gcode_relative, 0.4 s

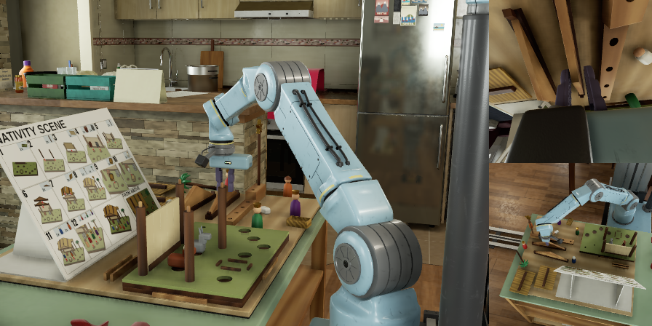R 492 -460 67, 0 -1 -100, -100 0 0, 19. Base. Camera 4 922 446, 29 -93 -21, -96 -30 0

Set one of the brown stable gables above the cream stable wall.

G91 G1 X-2.2 Y-0.5 Z-11.3
